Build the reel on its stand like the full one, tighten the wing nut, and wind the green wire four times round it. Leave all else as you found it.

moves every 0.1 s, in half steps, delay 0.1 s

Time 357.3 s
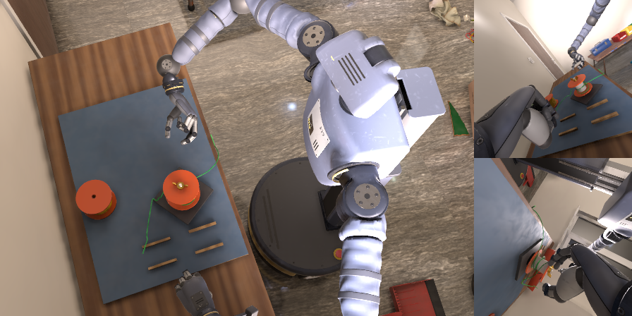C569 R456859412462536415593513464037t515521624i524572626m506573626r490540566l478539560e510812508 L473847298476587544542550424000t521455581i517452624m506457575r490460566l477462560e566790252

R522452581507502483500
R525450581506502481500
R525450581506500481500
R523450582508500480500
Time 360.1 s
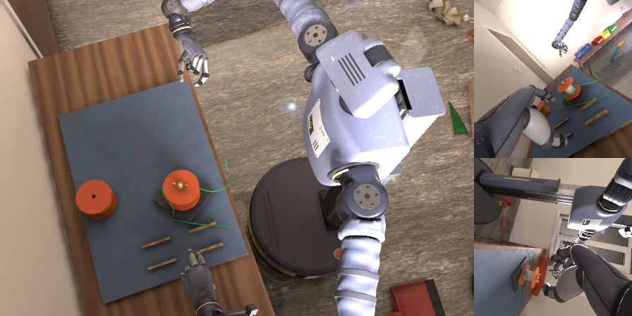C569 R466839447472553420593493463037t515521624i524572626m506573626r490540566l478539560e526798520 L477849306479589539520543412074t515496625i523408626m506406626r490460566l479461560e562790253

L520512532485532510500t500488500i500509500m500512500
L520512530487532511500t500488500i500510500m500512500
L519512529487532511500t500490500i500510500m500512500
L520512528487532511500t500491500i500510500m500512500
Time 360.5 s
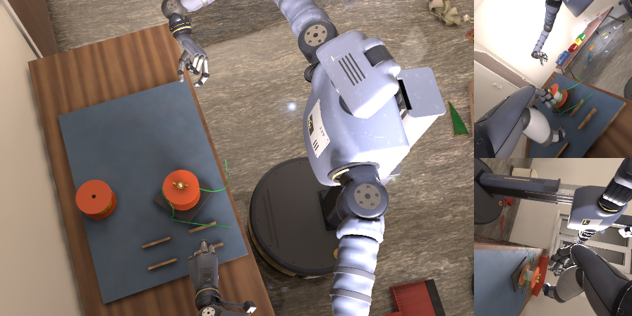C569 R466839447472553420593493463037t515521624i524572626m506573626r490540566l478539560e526798520 L482852312480592535494534406048t515483625i523419626m506421626r490460566l479461560e557790254

L520510526487532511500t500498500i500511500m500506500
L520510523489534510500t500497500i500506500m500504500
L520512522489532510500t500498499i500502499m500503499
L520512522489532510500t500491498i500503499m500505499r500500499l500500499
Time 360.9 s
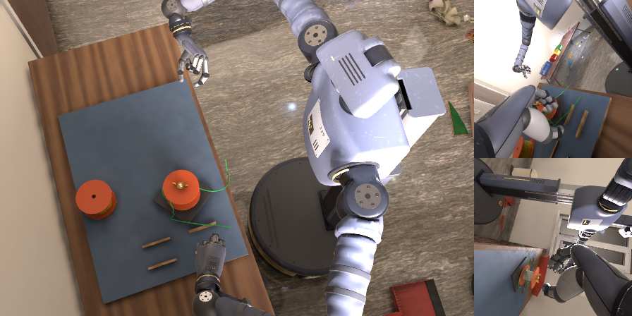C569 R466839447472553420593493463037t515521624i524572626m506573626r490540566l478539560e526798520 L486855317481593531469525408035t515479625i523428626m506429625r490460566l479461560e553790255

L519510520490534512500t500499500i500501500m500500499r500500501l500501500
L518510518490534512500m500499500l501500500
L518510518491534509500t500503501r500500501l501500501
L517510516491532509500
